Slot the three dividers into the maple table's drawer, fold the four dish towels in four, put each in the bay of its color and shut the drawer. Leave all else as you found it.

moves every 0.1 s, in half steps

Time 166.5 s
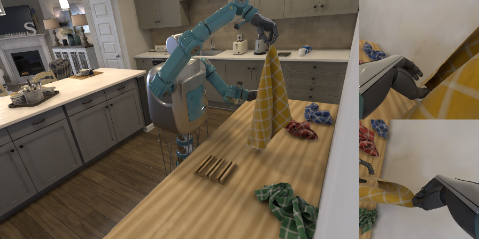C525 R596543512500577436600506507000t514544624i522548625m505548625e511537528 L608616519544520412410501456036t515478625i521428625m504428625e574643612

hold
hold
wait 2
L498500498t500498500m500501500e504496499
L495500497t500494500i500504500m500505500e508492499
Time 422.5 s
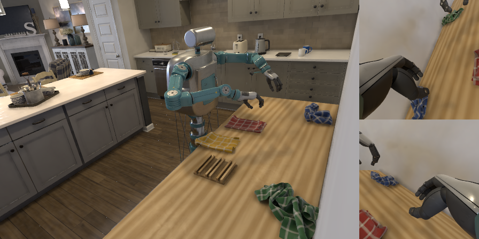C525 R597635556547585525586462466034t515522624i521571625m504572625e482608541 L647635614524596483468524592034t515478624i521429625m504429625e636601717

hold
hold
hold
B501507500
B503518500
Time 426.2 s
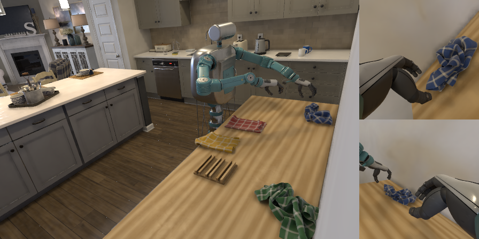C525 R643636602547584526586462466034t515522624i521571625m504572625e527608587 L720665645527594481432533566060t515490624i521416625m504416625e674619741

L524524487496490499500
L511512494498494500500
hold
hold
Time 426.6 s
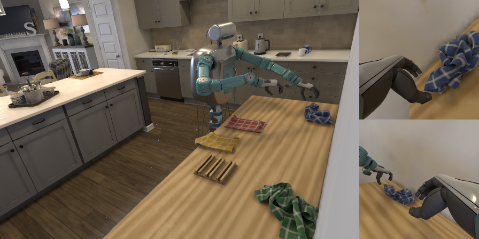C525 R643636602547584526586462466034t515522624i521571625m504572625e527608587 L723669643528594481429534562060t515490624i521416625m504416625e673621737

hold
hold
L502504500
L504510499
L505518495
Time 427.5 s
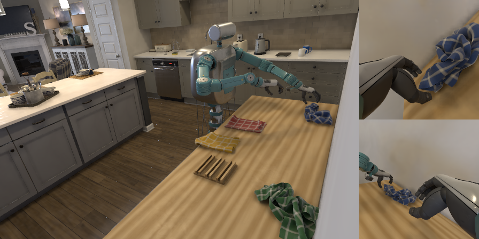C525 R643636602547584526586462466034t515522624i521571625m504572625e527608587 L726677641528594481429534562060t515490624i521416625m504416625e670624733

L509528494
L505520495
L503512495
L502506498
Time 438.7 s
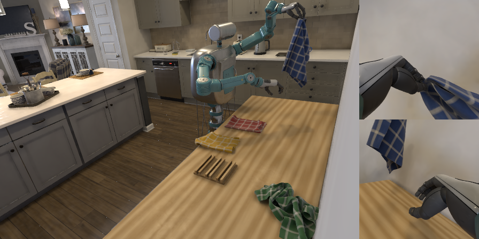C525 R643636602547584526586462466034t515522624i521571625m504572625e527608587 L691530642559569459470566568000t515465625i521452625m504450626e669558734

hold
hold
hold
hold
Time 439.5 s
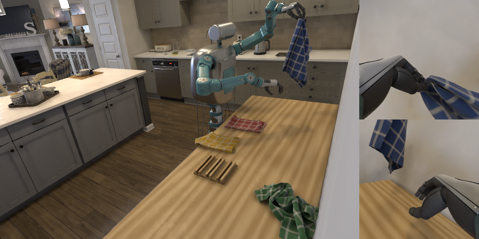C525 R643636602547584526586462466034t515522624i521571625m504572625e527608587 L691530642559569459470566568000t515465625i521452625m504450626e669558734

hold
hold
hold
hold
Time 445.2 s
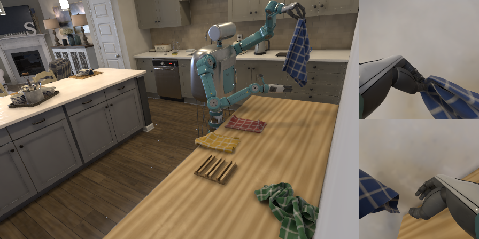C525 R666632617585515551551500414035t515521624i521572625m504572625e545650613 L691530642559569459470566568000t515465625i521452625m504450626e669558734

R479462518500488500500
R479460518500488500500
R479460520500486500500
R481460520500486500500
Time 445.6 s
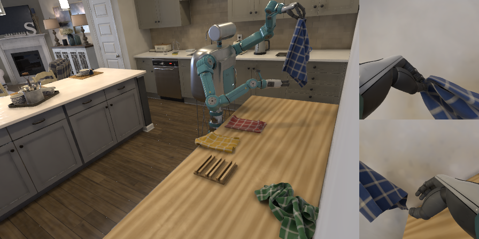C525 R662624621580515558559500419035t515521624i521572625m504572625e542645607 L691530642559569459470566568000t515465625i521452625m504450626e669558734

R481460520500486500500
R479460520500486500500
R479460518500488500500e490464467
R481462518500488500500e492464471
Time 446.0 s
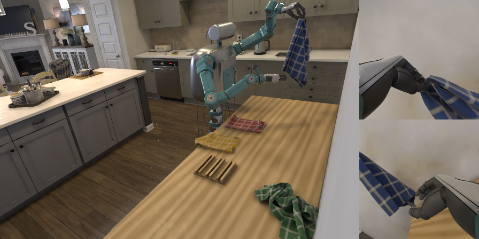C525 R657615626574515566566500425035t515521624i521572625m504572625e540638600 L691530642559569459470566568000t515465625i521452625m504450626e669558734

R483466516500488500500
R488474512500492500500
R492484510500494500500
hold
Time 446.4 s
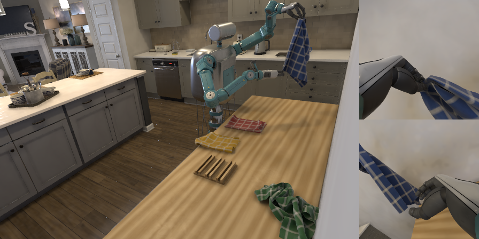C525 R654610629570515570571500429035t515521624i521572625m504572625e539634597 L691530642559569459470566568000t515465625i521452625m504450626e669558734

R500498500
hold
R500500500
hold
R502500502500498500500
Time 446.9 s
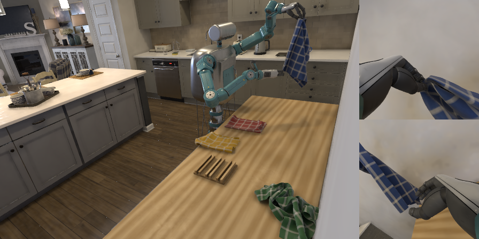C525 R654609629569515571571500430035t515521624i521572625m504572625e539633597 L691530642559569459470566568000t515465625i521452625m504450626e669558734

R507500505
R516500507500494500500
R521498512500492500500
R523498514500490500500
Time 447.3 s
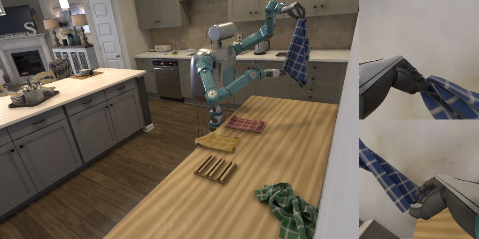C525 R658609631566515574575500433035t515521624i521572625m504572625e542632596 L691530642559569459470566568000t515465625i521452625m504450626e669558734

R525500516500490500500
R525500516500490500500
R526500517500490500500
R524498518500492500500
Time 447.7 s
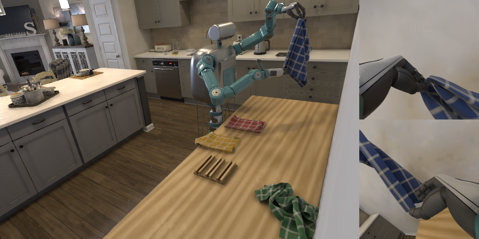C525 R662609634561515578579500439035t515521624i521572625m504572625e548630596 L691530642559569459470566568000t515465625i521452625m504450626e669558734

R520500521500494500500
R516500521
R515500524500498500500
R515500524
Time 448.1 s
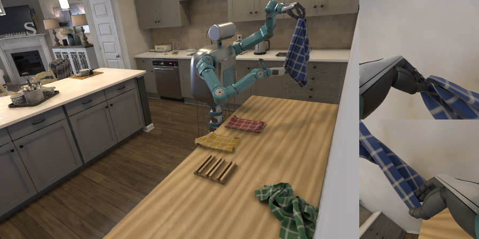C525 R667609640558515580581500441035t515521624i521572625m504572625e554631597 L691530642559569459470566568000t515465625i521452625m504450626e669558734

R512500522
R509500517
R506500511
hold
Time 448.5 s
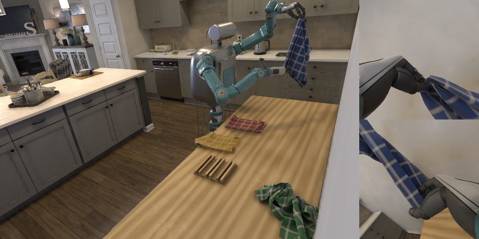C525 R668609643558515580581500441035t515521624i521572625m504572625e557633600 L691530642559569459470566568000t515465625i521452625m504450626e669558734

hold
hold
Rt500505500i500496500m500495500
hold
Rt500505500i500496500m500495500
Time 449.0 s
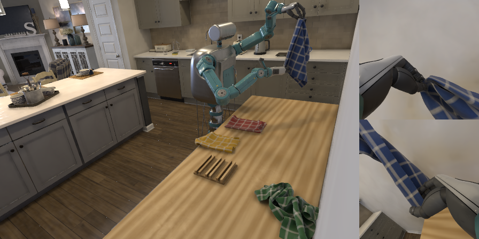C525 R668609643558515580581500441028t515525624i521569625m504567625e557633600 L691530642559569459470566568000t515465625i521452625m504450626e669558734

Rt500504500i500496500m500495500
Rt500504500i500496500m500495500
Rt500504500i500496500m500495500
Rt500504500i500496500m500495500
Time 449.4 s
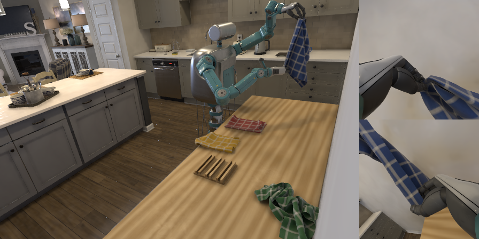C525 R668609643558515580581500441018t515530624i521564625m504562625e557633600 L691530642559569459470566568000t515465625i521452625m504450626e669558734

Rt500504500i500496500m500495500
Rt500504500i500496500m500494500
Rt500504500i500496500m500494500
Rt500504500i500496500m500494500
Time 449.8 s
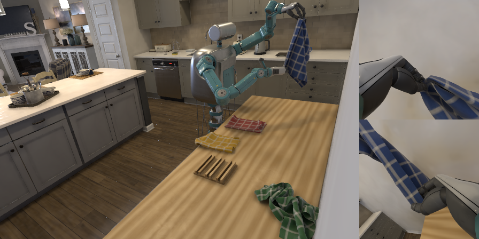C525 R668609643558515580581500441009t515534624i521560625m504556626e557633600 L691530642559569459470566568000t515465625i521452625m504450626e669558734

Rt500504500i500495500m500495500
Rt500504500i500495500
Rt500504500i500495500
Rt499504500i500495500m500495500
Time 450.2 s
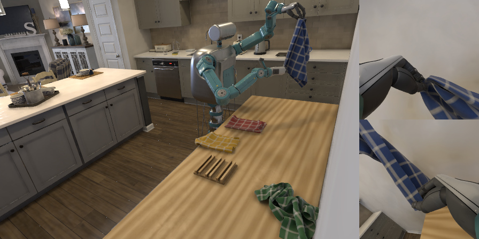C525 R668609643558515580581500441000t516538625i521554626m504551626e557633600 L691530642559569459470566568000t515465625i521452625m504450626e669558734

Rt499505500i500495500
Rt500506500i500494499
Ri500496499m501497498
Rt501513496i499492497m501494497
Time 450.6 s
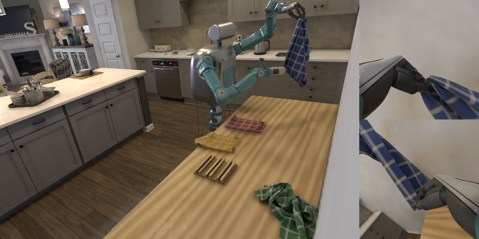C525 R668609643558515580581500441000t516538626i522552626m504549627e557633600 L691530642559569459470566568000t515465625i521452625m504450626e669558734

Rt501521492i498486495m501492496
Rt502526489i498483493m501490495
hold
Rm501491495
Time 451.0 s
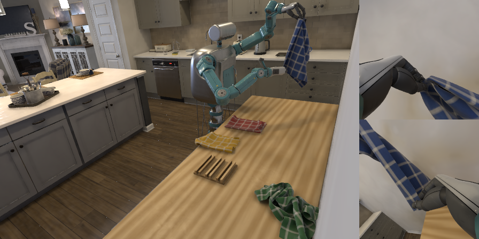C525 R668609643558515580581500441000t514538626i517550625m503548627e557633600 L691530642559569459470566568000t515465625i521452625m504450626e669558734

hold
hold
Rm503492495
hold
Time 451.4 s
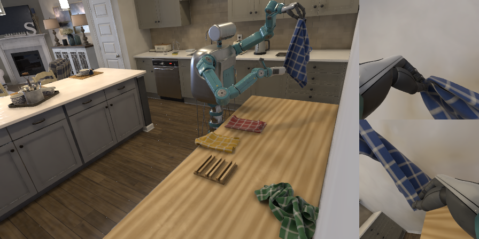C525 R668609643558515580581500441000t514538626i517550625m503548626e557633600 L691530642559569459470566568000t515465625i521452625m504450626e669558734

hold
hold
hold
hold
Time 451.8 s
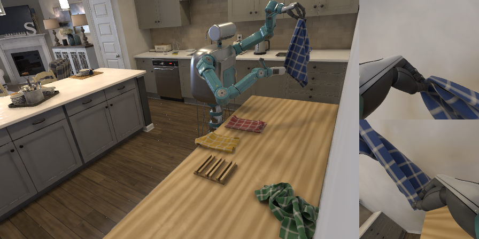C525 R668609643558515580581500441000t514538626i517550625m504549627e557633600 L691530642559569459470566568000t515465625i521452625m504450626e669558734

hold
hold
hold
hold
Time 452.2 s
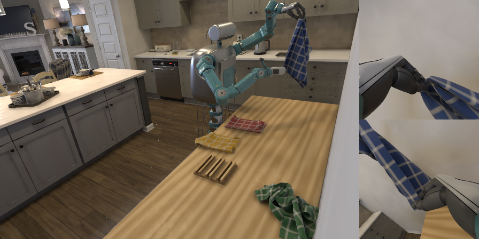C525 R668609643558515580581500441000t514538626i517550625m504549627e557633600 L691530642559569459470566568000t515465625i521452625m504450626e669558734

hold
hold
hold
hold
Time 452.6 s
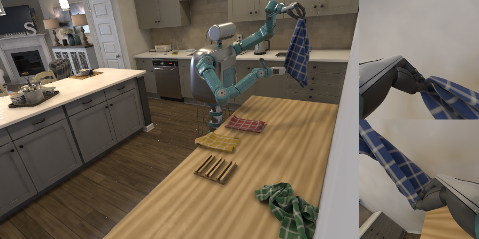C525 R668609643558515580581500441000t514538626i517550625m504549627e557633600 L691530642559569459470566568000t515465625i521452625m504450626e669558734

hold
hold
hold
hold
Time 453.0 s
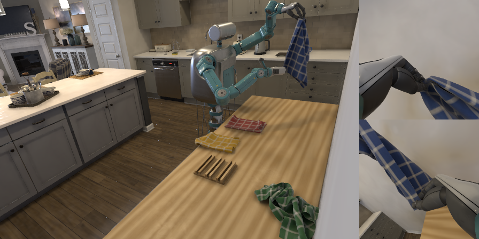C525 R668609643558515580581500441000t514538626i517550625m504549627e557633600 L691530642559569459470566568000t515465625i521452625m504450626e669558734

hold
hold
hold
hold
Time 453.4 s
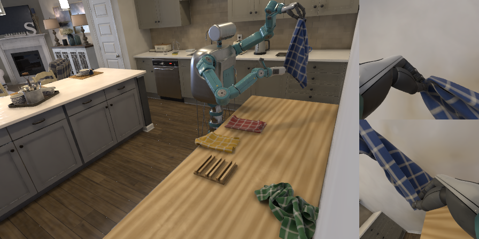C525 R668609643558515580581500441000t514538626i517550625m504549627e557633600 L691530642559569459470566568000t515465625i521452625m504450626e669558734

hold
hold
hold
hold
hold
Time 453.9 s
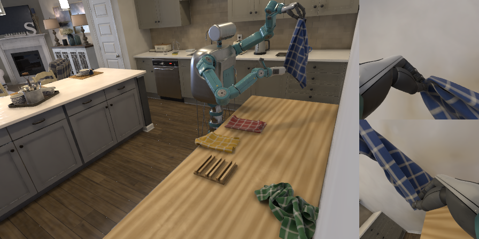C525 R668609643558515580581500441000t514538626i517550625m504549627e557633600 L691530642559569459470566568000t515465625i521452625m504450626e669558734

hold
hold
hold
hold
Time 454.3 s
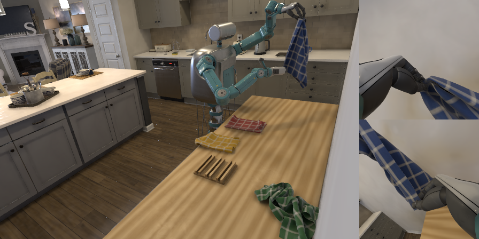C525 R668609643558515580581500441000t514538626i517550625m504549627e557633600 L691530642559569459470566568000t515465625i521452625m504450626e669558734

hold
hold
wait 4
R497494496494500499500 L503502504500500502500
R497486493488498500500 L505508507498500502500
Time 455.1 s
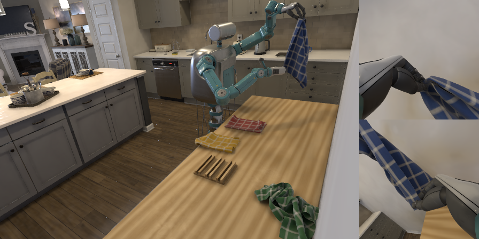C525 R668609642558516580581499441000t514538626i517550625m504549627e557632599 L691530643559570459469566569000t515465625i521452625m504450626e669558734

R496474489480496500500 L508516511497500505500
R495462483471496497500 L511520514495500507500
R492456479465496499500e500438467 L514524518495498507500
R490456480463496499500e500434469 L514524518495498507500
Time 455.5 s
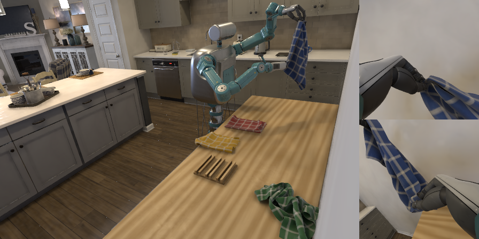C525 R667602639556531577582487445000t514538626i517550625m504549627e558622594 L693534645556571457466567566000t515465625i521452625m504450626e672561738

R490454481463496499500 L516526517493500507500
R492454481463496499500 L516526517493500507500
R492456481461494499500 L516526519493498507500
R490456480461494497500 L514524520495498507500
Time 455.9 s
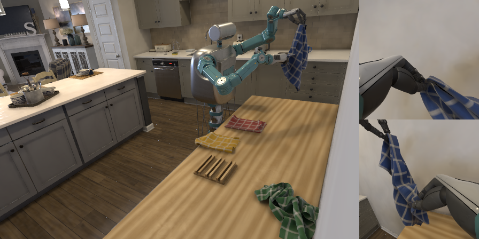C525 R665595635555548568584474451000t514538626i517550625m504549627e558610589 L696539649553572455463568563000t515465625i521452625m504450626e676567742

R490456480463496497500 L514524518495500507500
R492456481463496499500 L516526517494500509500
R493456483463496499500 L516528517494498509500
R493454485463496499500 L513530516493498507500
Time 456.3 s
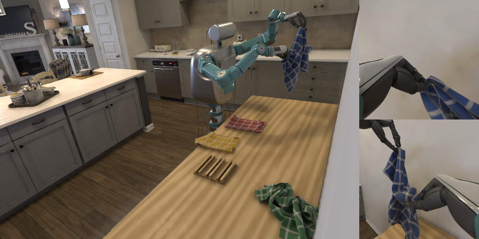C525 R663585630553567552585460465000t514538626i517550625m504549627e559600588 L699545653549573452458568560000t515465625i521452625m504450626e678572747

R493452485463496499500 L509532513493498507500
R496452489463494497500 L506536511494498509500
R499450492463494497500 L504540509494498509500e508528521
R501450496463496499500e516448507 L501544504492500512500e506528521
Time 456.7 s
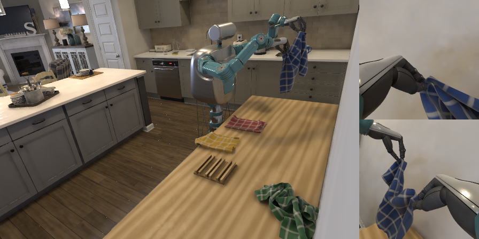C525 R662575627553578534585451481000t514538626i517550625m504549627e562590588 L700553655545573448453568555000t515465625i521452625m504450626e680578751

R504448499463496499500 L498550500492500512500
R504444501463496497500 L496552499490498512500
R505446503463496499500 L494558499490498512500
R507444503463496499500 L493558497490498512500
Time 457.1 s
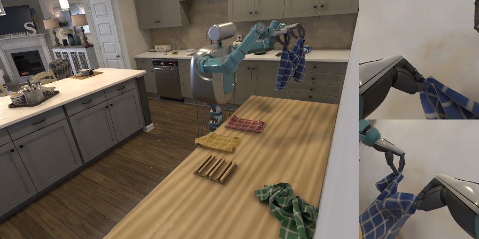C525 R663564626552584513585447498000t514538626i517550625m504549626e566579591 L699564655539573444446568550000t515465625i521452625m504450626e682586754

R507444505463496497500 L493558495490498512500
R507446505463496497500 L493558495490498512500
R507446505463496499500 L491558496490498512500
R507446503463496497500 L491558496490498514500e498536511
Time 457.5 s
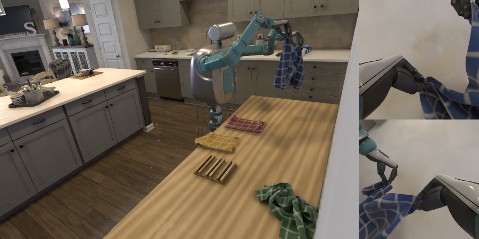C525 R665552626553584491584448515000t514538626i517550625m504549626e570569596 L698577654533572439439566544000t515465625i521452625m504450626e682596756

R507446503463496497500 L491558496490498514500e498534511
R507446503463496497500 L491558496492498512500
R507450505463496499500 L493558495492498512500
R505452505467496498500 L493552497490498510500
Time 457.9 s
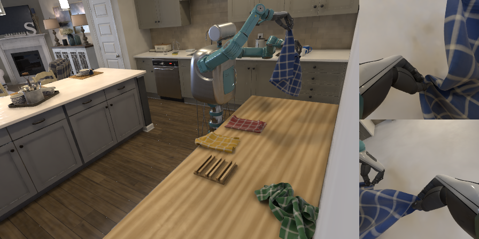C525 R666541626555578471583454531000t514538626i517550625m505549626e573560602 L696589653527570435433563539000t515465625i521452625m504450626e681604758

R503464504475498499500 L493538497493500507500
R502476500484500499500 L496524499497500505500
L498512498498500502500
R502498500498500498500
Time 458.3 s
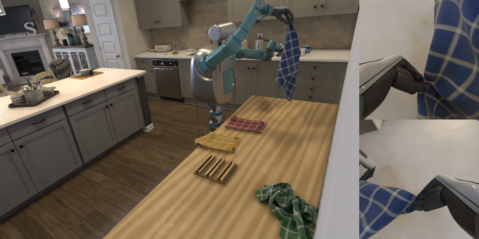C525 R667535625556573461582458538000t514538626i517550625m505549626e575556605 L695595652525569432430561537000t515465625i521452625m504450626e680608759

hold
hold
hold
hold
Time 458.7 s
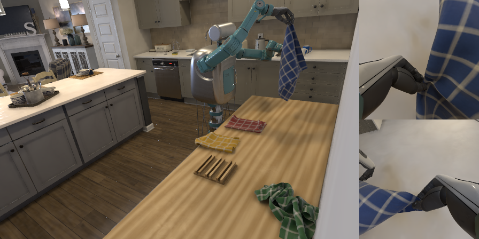C525 R667535626556573461582457538000t514538626i517550625m505549626e575556605 L695595652525569432430561537000t515465625i521452625m504450626e680609759

hold
Lt502476492i498512495
Lt502485495i499503498m500500498
Lt501502498i501487501m500490499
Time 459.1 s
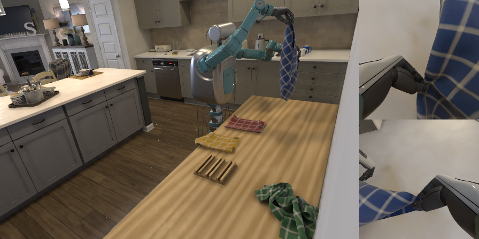C525 R667535626556573461582457538000t514538626i517550625m505549626e575556605 L695595652525569432430561537000t513465625i518451625m504450626e680608759

Lt502514499i502477501m500478500
Lt501518499i502477500m500480500
Li501485499m500486500
Lt500506500i501493499m500493500
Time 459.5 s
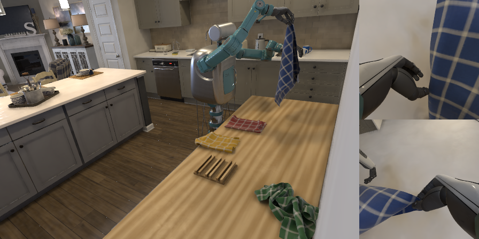C525 R667535626556573461582457538000t514538626i517550625m505549626e575556605 L695595652525569432430561537036t515480624i521428626m504429625e680608759

hold
hold
hold
hold
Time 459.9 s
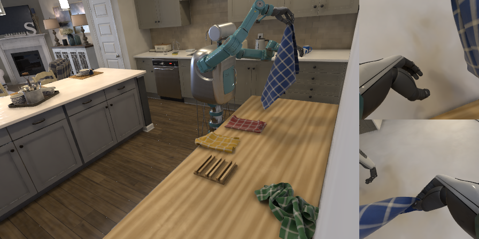C525 R667535625556573461582457538000t514538626i517550625m505549626e575556605 L695595652525569432430561537041t515481624i521426625m504425625e680608759

hold
hold
hold
hold
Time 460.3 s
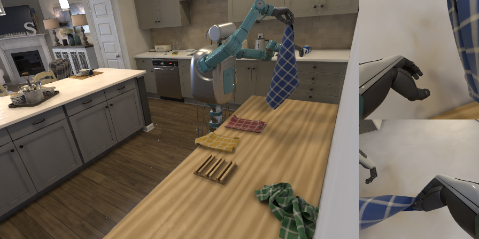C525 R667535626556573461582457538000t514538626i517550625m505549626e575556605 L695595652525569432430561537041t515481624i521426625m504425625e680608759

hold
hold
hold
hold
